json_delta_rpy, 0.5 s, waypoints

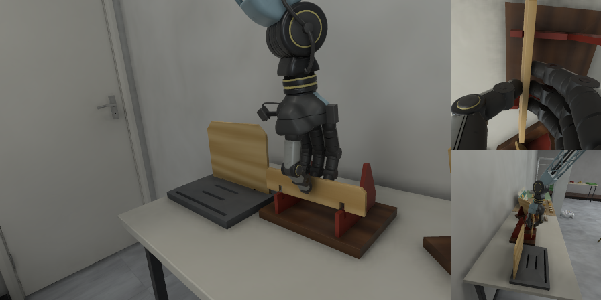R 748 -321 892, 9 -1 -100, 99 14 9, 2, tips 0 -15 175, 30 11 178, 0 10 178, -30 10 178. Camera 347 -653 1104, 52 82 -26, 83 -55 -10

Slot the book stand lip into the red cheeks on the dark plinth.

{"arm": {"position": {"x": 0.4, "y": 0.1, "z": -13.1}, "grip": 0.00, "thumb": {"thumb_x": 0.0, "thumb_y": 19.1, "thumb_z": -9.2}, "index": {"index_x": 0.0, "index_y": -10.0, "index_z": -3.7}, "middle": {"middle_x": 0.0, "middle_y": -8.9, "middle_z": -3.3}, "ring": {"ring_x": 0.0, "ring_y": -10.8, "ring_z": -4.8}}}
